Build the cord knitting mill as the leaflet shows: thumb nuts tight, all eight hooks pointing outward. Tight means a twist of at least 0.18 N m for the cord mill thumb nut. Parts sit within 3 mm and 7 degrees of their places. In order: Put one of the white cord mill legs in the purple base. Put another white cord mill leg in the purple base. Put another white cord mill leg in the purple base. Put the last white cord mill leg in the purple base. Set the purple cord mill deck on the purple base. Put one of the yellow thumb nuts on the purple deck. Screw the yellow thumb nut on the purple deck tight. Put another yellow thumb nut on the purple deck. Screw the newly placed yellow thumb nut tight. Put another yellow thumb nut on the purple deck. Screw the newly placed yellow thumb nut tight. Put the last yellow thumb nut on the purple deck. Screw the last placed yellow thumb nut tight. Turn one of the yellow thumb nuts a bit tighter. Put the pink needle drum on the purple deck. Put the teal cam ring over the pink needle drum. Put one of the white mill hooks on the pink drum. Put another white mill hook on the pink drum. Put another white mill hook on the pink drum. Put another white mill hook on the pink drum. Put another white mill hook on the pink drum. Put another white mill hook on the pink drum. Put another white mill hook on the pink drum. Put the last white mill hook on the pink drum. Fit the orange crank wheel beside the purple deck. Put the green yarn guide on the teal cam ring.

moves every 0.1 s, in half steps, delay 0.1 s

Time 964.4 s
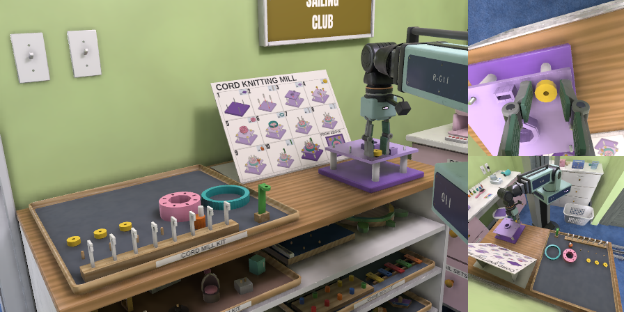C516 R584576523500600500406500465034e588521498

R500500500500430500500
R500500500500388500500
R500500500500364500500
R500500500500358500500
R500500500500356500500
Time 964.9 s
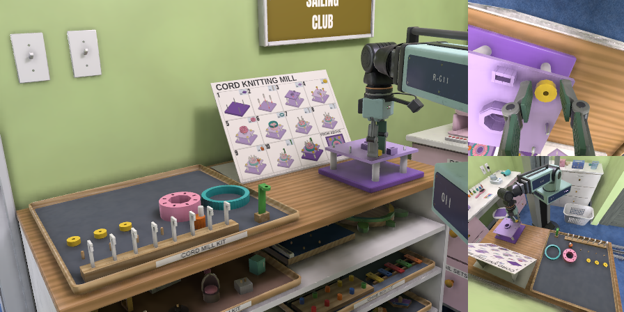C516 R584576523500600500443500418034e588521498

R500500500500354500500
R500500500500354500500
R500500500500354500500
R500500500500354500500
R500500500500354500500
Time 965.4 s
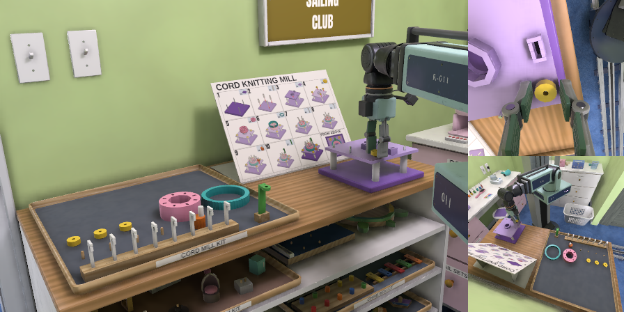C516 R584576523500600500551500414034e588521498

R500500500500354500500
R500500500500354500500
R500500500500354500500
R500500500500354500500
R500500500500354500500
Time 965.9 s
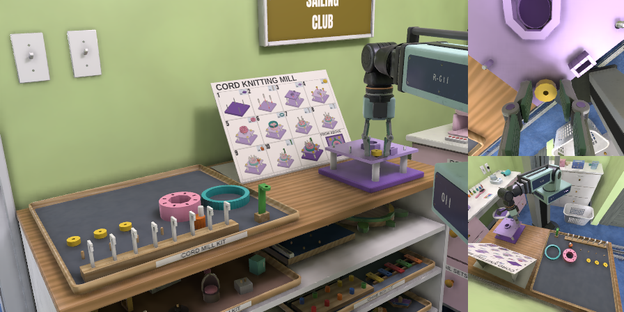C516 R584576523500600500599500490034e589521498

R500500500500354500500
R500500500500354500500
R500500500500352500500
R500500500500352500500
R500500500500354500500
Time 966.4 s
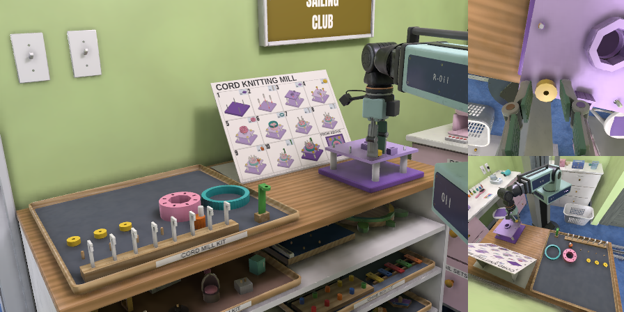C516 R584576523500600500559500581034e589521498

R500500500500354500500
R500500500500354500500
R500500500502354500500
R500500500502354500500
R500500500502354500500
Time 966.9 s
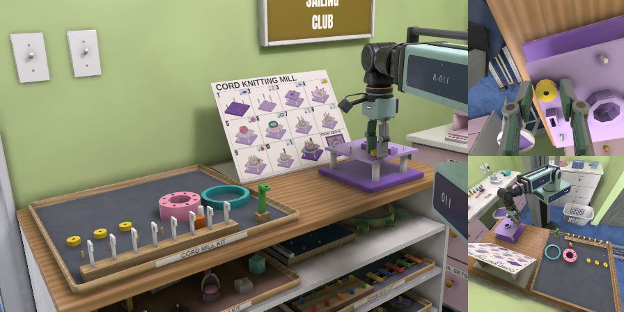C516 R584576523500600500460500592034e589521499

R500500500500354500500
R500500502500354500500
R500500500500378500500
R500500500500422500500
hold
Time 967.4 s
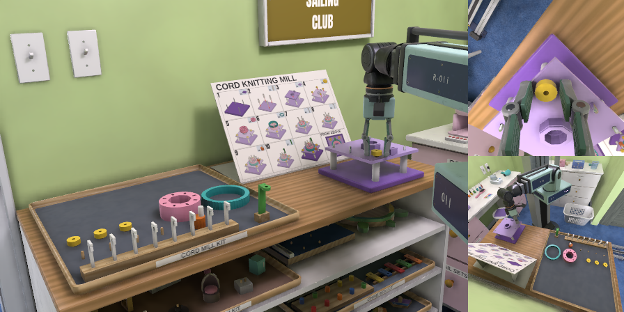C516 R584576523500600500402500518034e589521499

hold
hold
hold
R500500500500500500466
hold
hold
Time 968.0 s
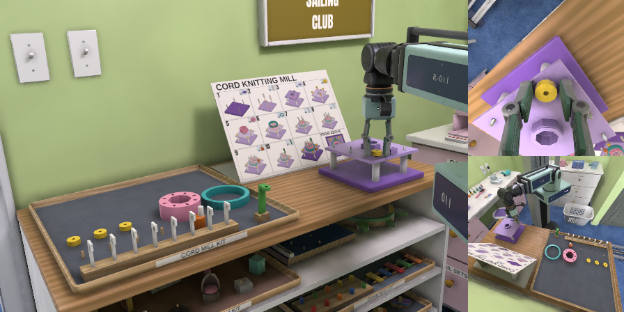C516 R584576523500600500400500509027e589521498

hold
R500500500500508500500
R500500500500546500500
R500500500500592500500
R500500500500626500500
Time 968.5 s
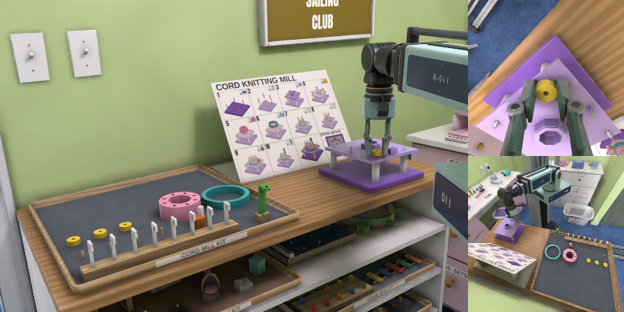C516 R584576523500600500402500521026e589521498

R500500500500640500500
R500500500500644500500
R500500500500646500500
R500500500500646500500
R500500500500646500500
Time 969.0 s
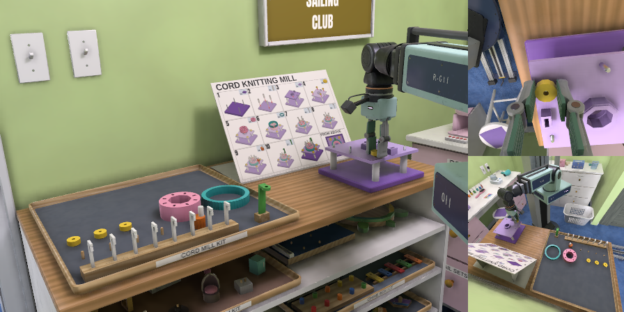C516 R584576523500600500474500597026e588521498

R500500500500646500500
R500500500500648500500
R500500500500648500500
R500500500500646500500
R500500500500646500500
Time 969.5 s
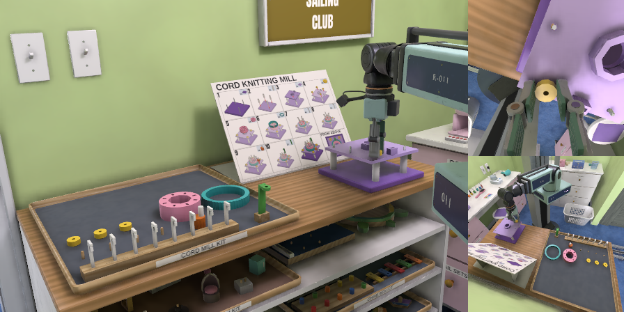C516 R584576523500600500563500578026e588521498

R500500500500646500500
R500500500500646500500
R500500500500646500500
R500500500500646500500
R500502500500646500500
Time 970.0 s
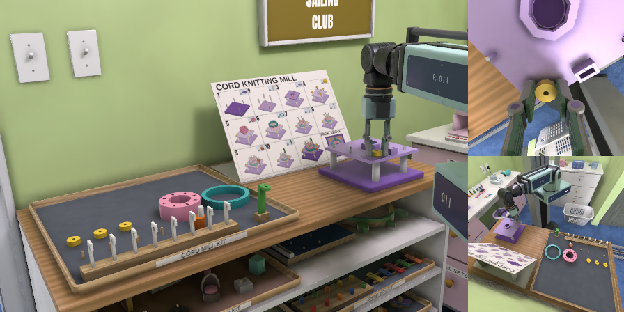C516 R584576523500600500599500485026e588521498

R500502500500648500500
R500502500500648500500
R500502500500646500500
R500502500500646500500
R500502500500646500500
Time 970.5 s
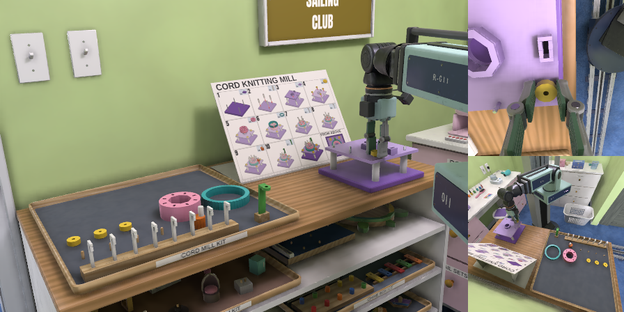C516 R584577523500600500537500407026e588521499

R500502500500646500500
R500502500500646500500
R500502500500646500500
R500502500500648500500
R500502500500640500500
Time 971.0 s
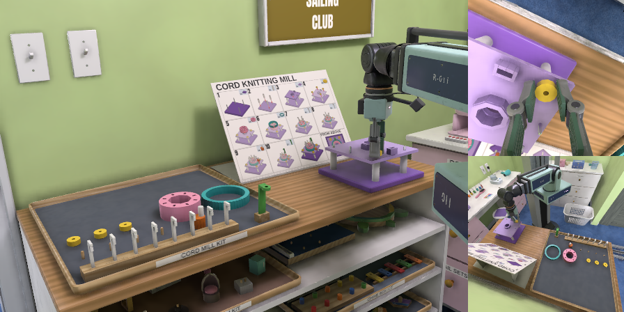C516 R584577523500600500431500428026e588521499

R500502500500600500500
R500502500500556500500
hold
hold
hold
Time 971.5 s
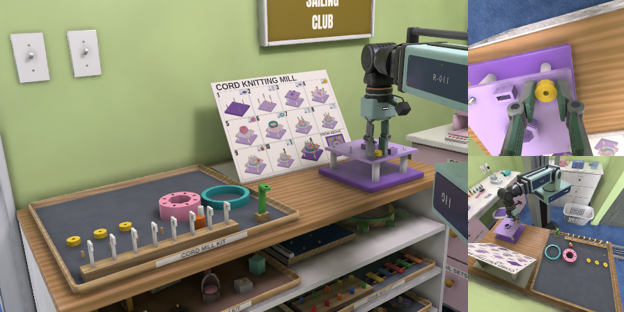C516 R584577523500600500406500465026e588521499

hold
R500502500500498500510
R500502500500498500508
hold
hold
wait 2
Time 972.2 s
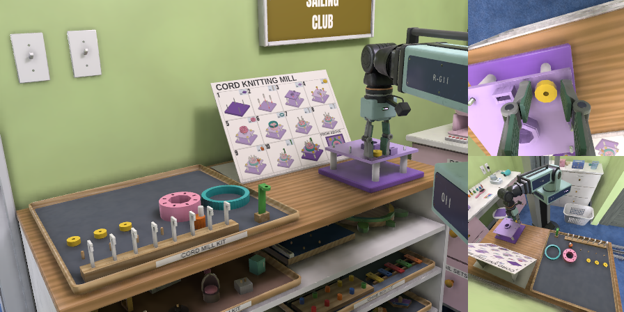C516 R584577523500600500406500465036e589521499

R500498500500476500500
R500498500500430500500
R500500500500390500500
R500500500500364500500
R500500500500358500500
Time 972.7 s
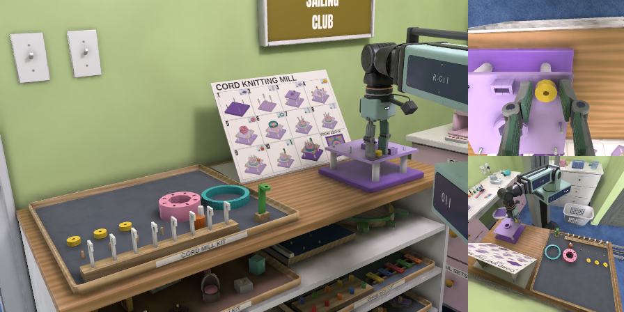C516 R584577523500600500421500439034e588521499

R500500500500354500500
R500500500500354500500
R500500500500354500500
R500500500500354500500
R500500500500354500500
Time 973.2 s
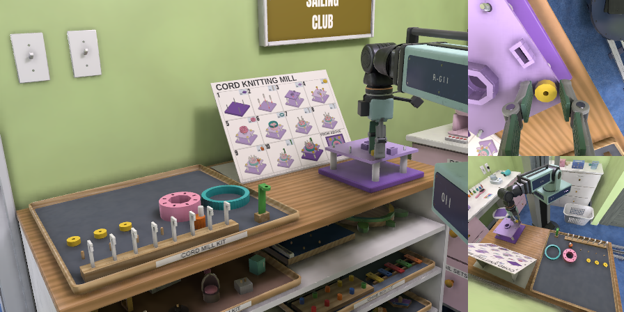C516 R584577523500600500512500401034e588521499

R500500500500354500500
R500500500500354500500
R500500500500354500500
R500500500500354500500
R500500500500354500500
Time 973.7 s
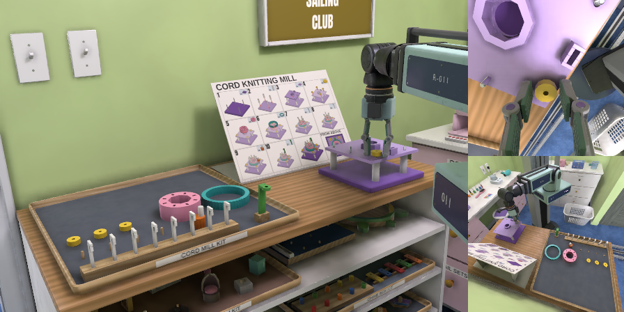C516 R584577523500600500591500460034e588521498

R500500500500354500500
R500500500500354500500
R500500500500354500500
R500500500500352500500
R500500500500352500500
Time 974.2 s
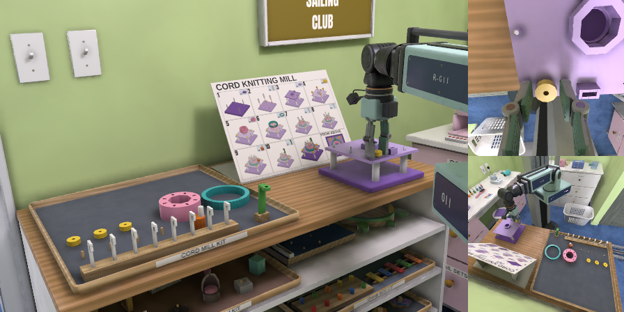C516 R584577523500600500581500558034e589521498

R500500500500354500500
R500500500500354500500
R500500500500354500500
R500500500500354500500
R500500500500354500500
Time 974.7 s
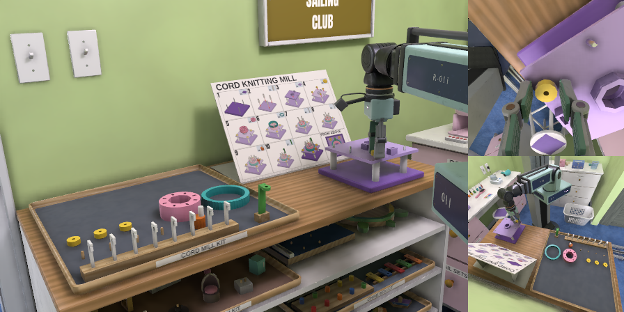C516 R584577523500600500480500598034e589521499

R500500500500354500500
R500500500500354500500
R500500500502354500500
R500500500502378500500
R500500500500422500500
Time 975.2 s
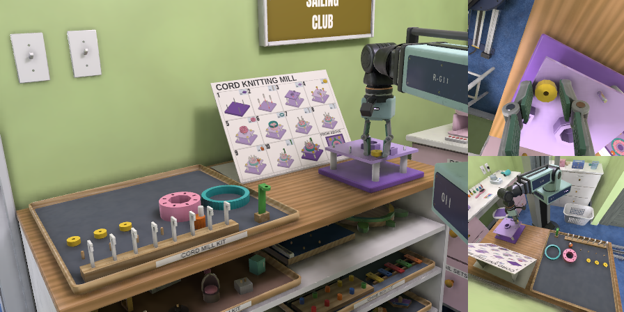C516 R584577523500600500405500533034e588521498

hold
hold
hold
hold
R500500500500500500466
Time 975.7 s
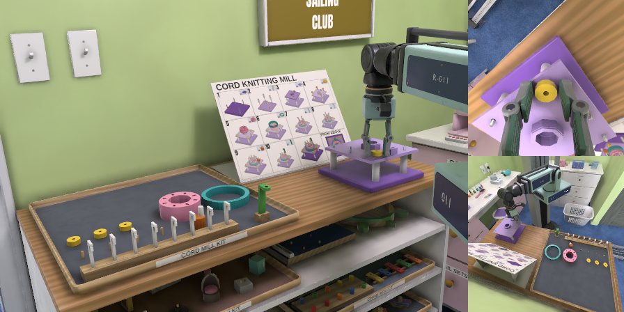C516 R584577523500600500400500509034e588521499

hold
hold
hold
R500500500500508500500
R500500500500546500500
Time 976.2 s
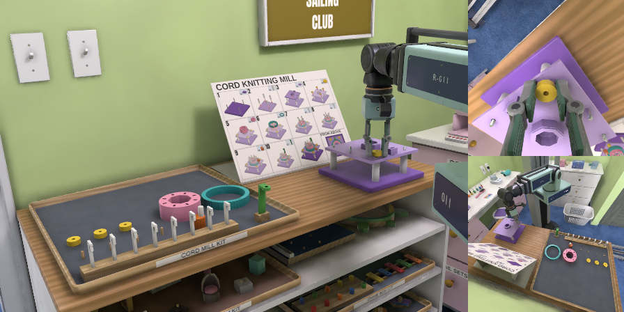C516 R584577523500600500400500509025e588521499

R500500500500592500500
R500500500500626500500
R500500500500640500500
R500500500500644500500
R500500500500646500500
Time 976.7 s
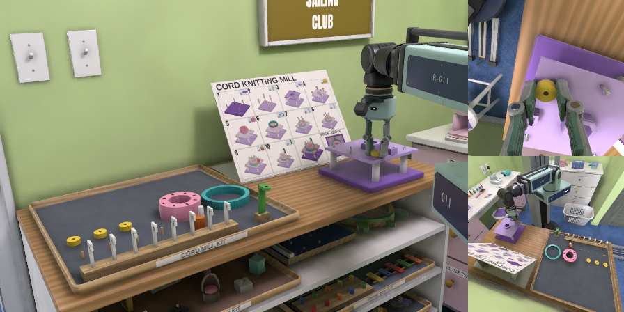C516 R584577523500600500430500571025e588521499

R500502500500646500500
R500502500500646500500
R500502500500646500500
R500502500500648500500
R500502500500648500500
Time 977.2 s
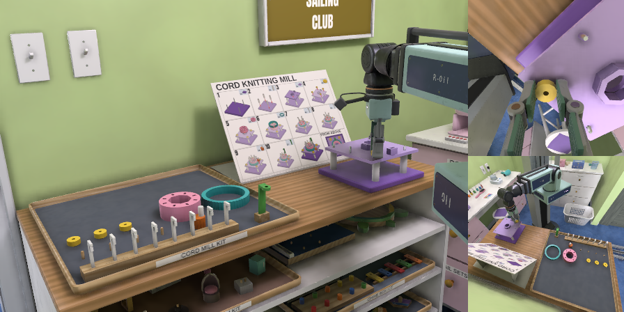C516 R584577523500600500536500593025e589521499

R500502500500646500500
R500502500500646500500
R500502500500646500500
R500502500500646500500
R500502500500646500500
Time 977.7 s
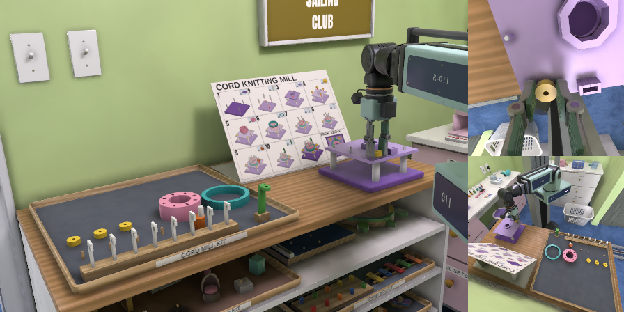C516 R584577523500600500596500526025e589521498

R500502500500646500500
R500502500500646500500
R500502500500646500500
R500502500498648500500
R500502500498648500500
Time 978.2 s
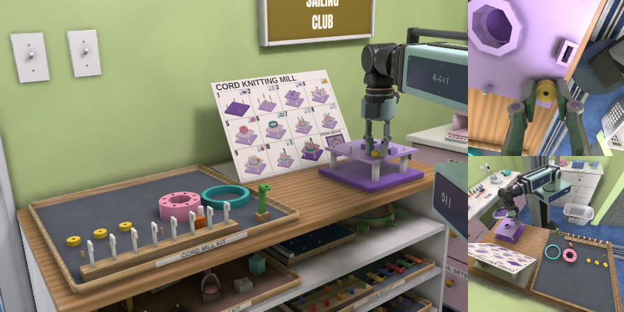C516 R584577523500600501564501423025e588521498

R500502500498646500500
R500502500500646500500
R500502500500646500500
R500502500500646500500
R500502500500646500500
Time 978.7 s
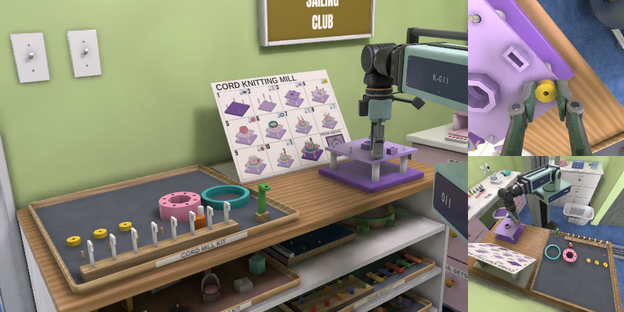C516 R584577523500600500476500403025e588521498

R500502500500646500500
R500502500500640500500
R500502500500600500500
R500502500500556500500
hold
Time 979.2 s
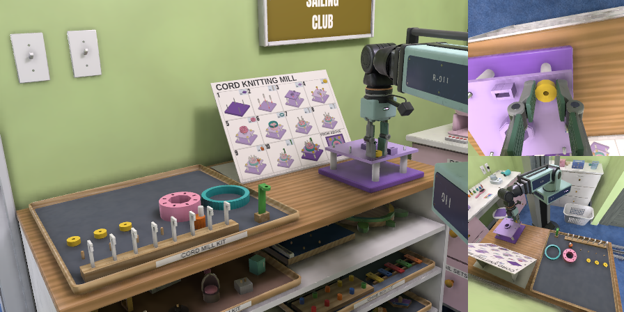C516 R584577523500600500408500460025e588521498

hold
hold
hold
R500502500500500500510
R500502500500500500509
hold
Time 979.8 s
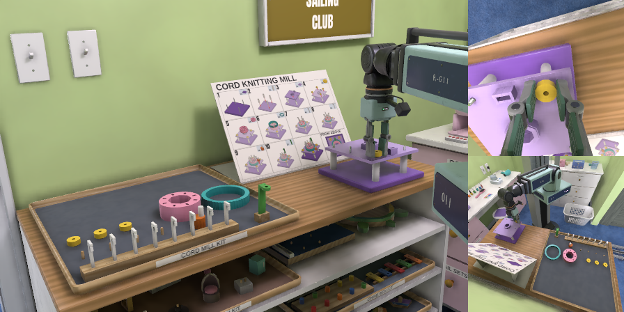C516 R584577523500600500406500465028e588521498

R500500500500498500500
hold
hold
R500500500500474500500
R500500500500430500500
R500500500500390500500
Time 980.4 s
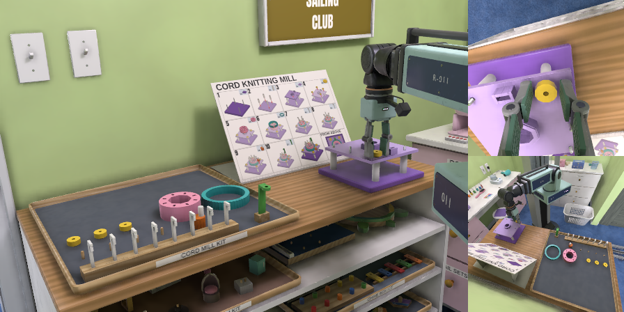C516 R584577523500600500407500462034e588521498

R500500500500366500500
R500500500500358500500
R500500500500354500500
R500500500500354500500
R500500500500354500500
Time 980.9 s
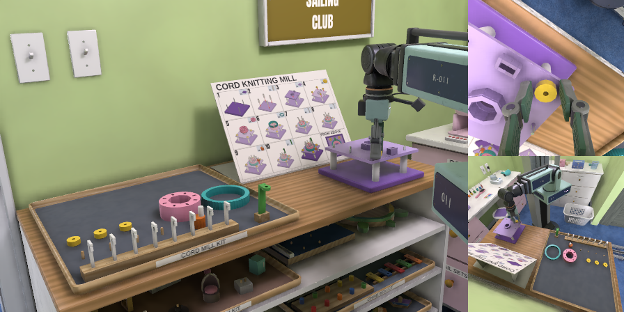C516 R584577523500600500470500405034e588521498

R500500500500354500500
R500500500500354500500
R500500500500354500500
R500500500500354500500
R500500500500354500500
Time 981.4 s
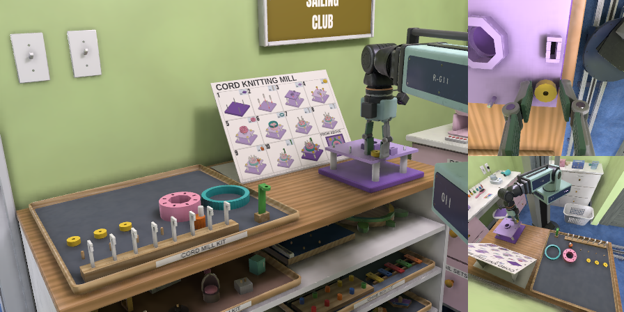C516 R584577523500600500567500426034e589521498

R500500500500354500500
R500500502500354500500
R500500502500354500500
R500500500500354500500
R500500500500354500500
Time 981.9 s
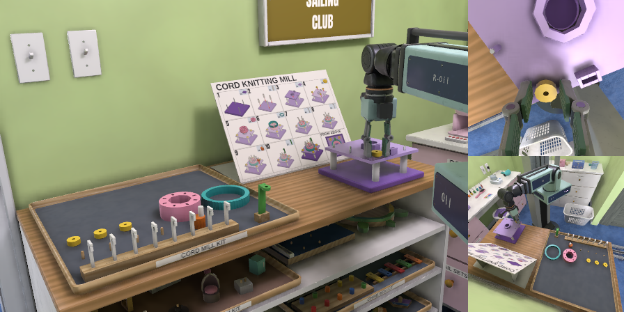C516 R584577523500600500598500521034e589521499

R500500500500352500500
R500500500500352500500
R500500500502354500500
R500500500502354500500
R500500500502354500500
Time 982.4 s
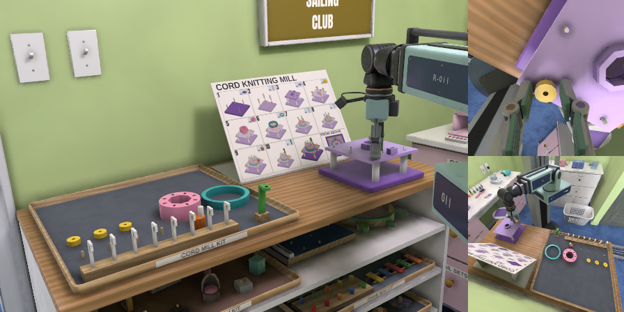C516 R584577523500600500521500598034e589521499

R500500500500354500500
R500500500500354500500
R500500500500354500500
R500500500500354500500
R500500500500354500500
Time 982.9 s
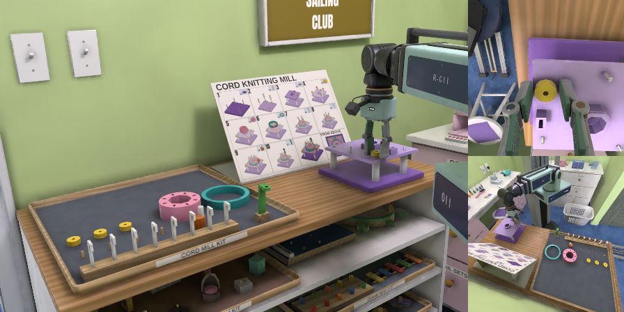C516 R584577523500600500426500568034e589521499

R500500500500378500500
R500500500500422500500
hold
hold
hold
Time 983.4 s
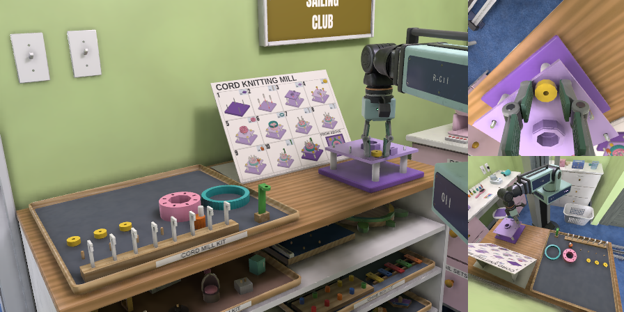C516 R584577523500600500401500510034e588521499

hold
R500500500500500500466
hold
hold
hold
hold
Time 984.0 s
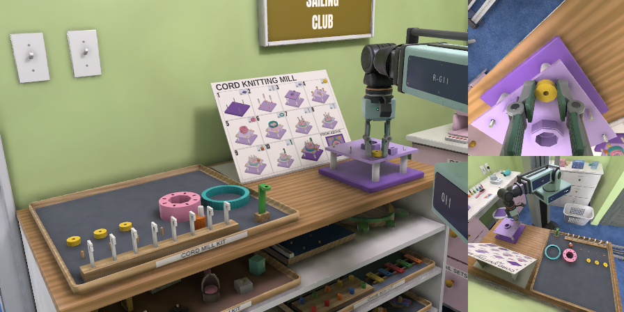C516 R584577523500600500400500509026e588521499

hold
R500500500500508500500
R500502500500546500500
R500502500500592500500
R500502500500626500500
R500502500500640500500
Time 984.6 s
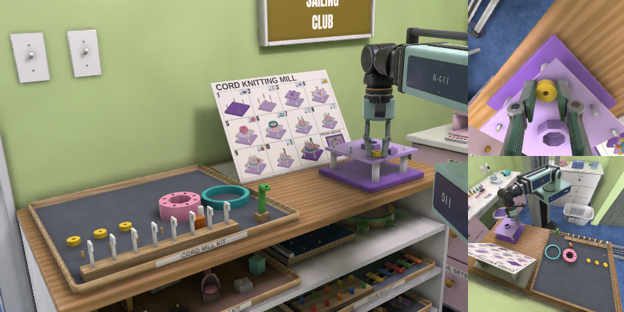C516 R584577523500600500408500538026e588521499

R500502500500644500500
R500502500500646500500
R500502500500648500500
R500502500500648500500
R500502500500646500500
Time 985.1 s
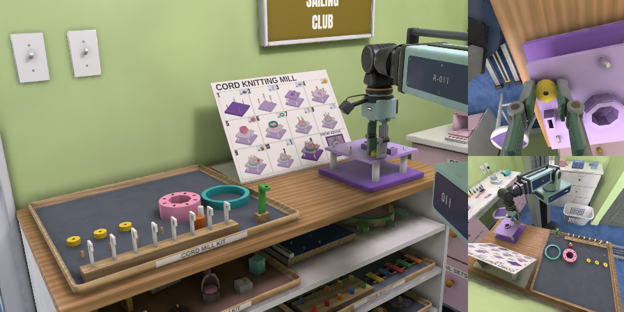C516 R584577523500600500474500597026e589521499

R500502500500646500500
R500502500500646500500
R500502500500646500500
R500502500500646500500
R500502500500646500500
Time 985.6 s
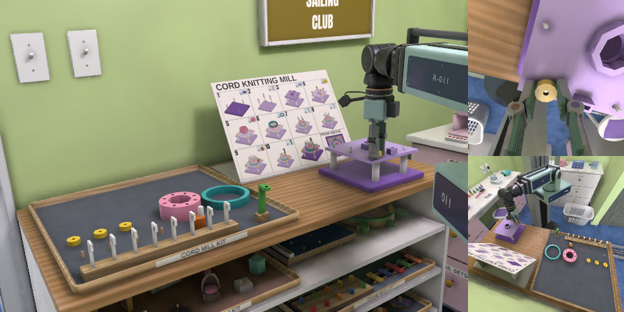C516 R584577523500600500571500571026e589521498

R500502500500646500500
R500502500500646500500
R500502500500646500500
R500502500500648500500
R500502500500648500500
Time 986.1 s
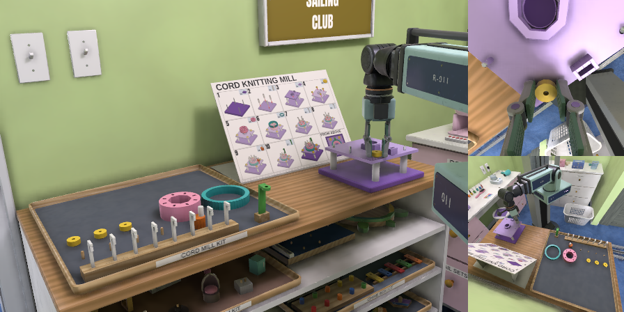C516 R584577523500600500597500475026e588521498

R500502500500646500500
R500502500500646500500
R500502500500646500500
R500502500500646500500
R500502500500646500500
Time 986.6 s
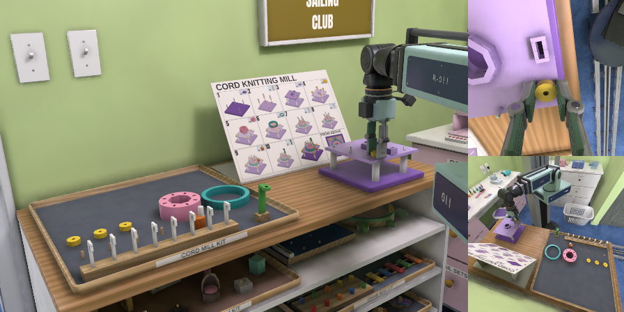C516 R584577523500600500517500401026e588521499

R500502500500646500500
R500502500500648500500
R500502500502648500500
R500502500502640500500
R500502500502600500500
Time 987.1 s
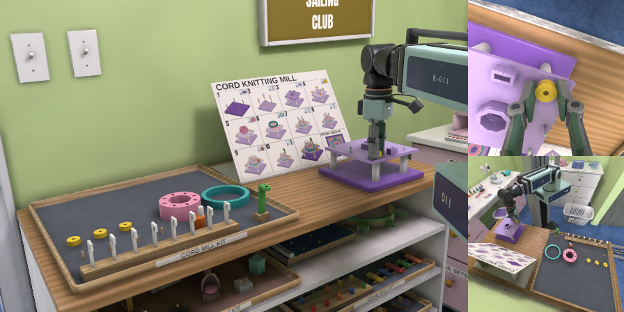C516 R584577523500600500431500428026e588521499

hold
R500502500500520500500
hold
hold
hold
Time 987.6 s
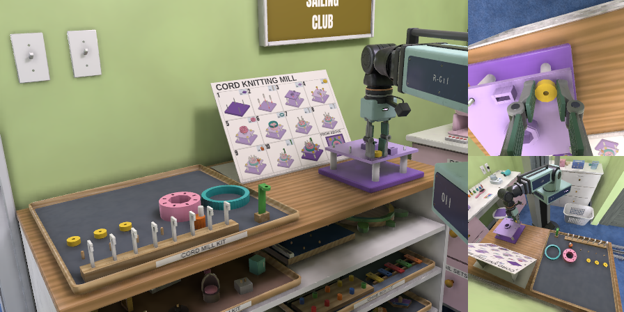C516 R584577523500600500406500465026e589521499

R500502500500500500510
R500502500500498500509
hold
hold
R500500500500474500500
R500500500500430500500
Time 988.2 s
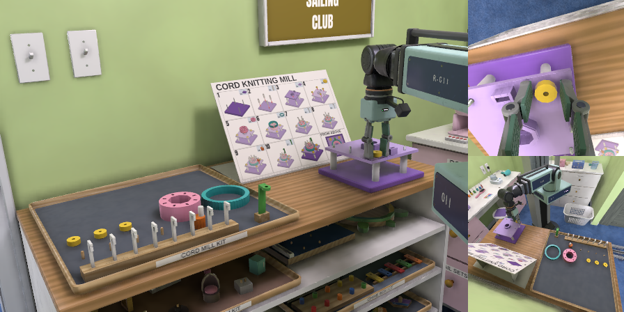C516 R584577523500600500406500465035e589522499

R500500500500388500500
R500500500500364500500
R500500500500354500500
R500500500500352500500
R500500500500350500500
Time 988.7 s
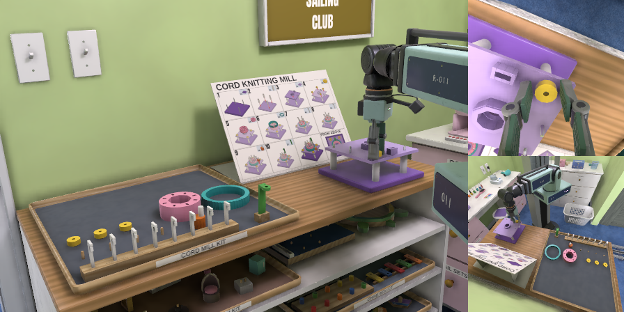C516 R584577523500600500462500408035e588522499

R500500500500352500500
R500500500500352500500
R500500500500352500500
R500500500500350500500
R500500500500350500500
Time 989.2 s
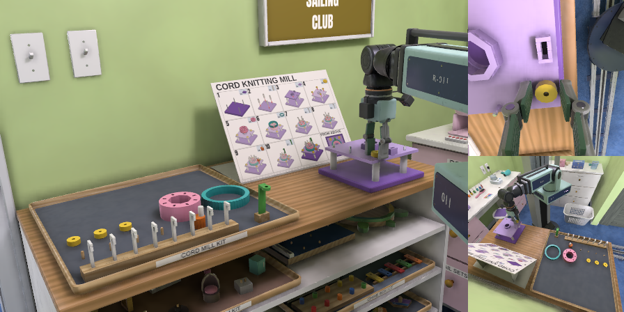C516 R584577523500600500553500415035e588522499

R500500500500350500500
R500500500500352500500
R500500500500352500500
R500500500500352500500
R500500500500350500500
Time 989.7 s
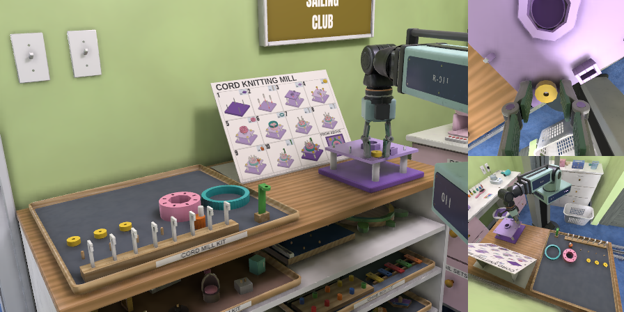C516 R584577523500600500600500505035e588522498

R500500500500350500500
R500500500500350500500
R500500500500352500500
R500500500500352500500
R500500500500352500500
